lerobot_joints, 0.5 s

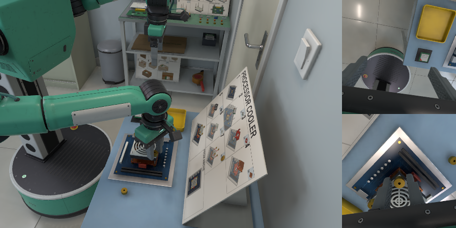R joints 92 35 -95 79 -88 87 -117, 696 -224 80, 1 -1 -100, -33 -94 1, 27. L joints 108 30 -92 100 106 -94 85, 560 94 225, 0 0 -100, 26 -97 0, 110. Torso joints 519. Camera 909 -685 675, -26 71 -66, 93 37 4
{"right_j1.pos": 92.3, "right_j2.pos": 35.0, "right_j3.pos": -94.9, "right_j4.pos": 78.8, "right_j5.pos": -88.2, "right_j6.pos": 86.8, "right_j7.pos": -116.8, "right_grip.pos": 24, "left_j1.pos": 107.7, "left_j2.pos": 30.2, "left_j3.pos": -92.5, "left_j4.pos": 99.7, "left_j5.pos": 106.2, "left_j6.pos": -93.6, "left_j7.pos": 84.6, "left_grip.pos": 100, "t1.pos": 518.7}

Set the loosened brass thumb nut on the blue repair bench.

{"right_j1.pos": 92.3, "right_j2.pos": 35.1, "right_j3.pos": -95.1, "right_j4.pos": 78.7, "right_j5.pos": -87.9, "right_j6.pos": 86.6, "right_j7.pos": -51.1, "right_grip.pos": 24, "left_j1.pos": 107.5, "left_j2.pos": 30.3, "left_j3.pos": -92.6, "left_j4.pos": 99.8, "left_j5.pos": 106.0, "left_j6.pos": -93.4, "left_j7.pos": 84.7, "left_grip.pos": 100, "t1.pos": 520.9}
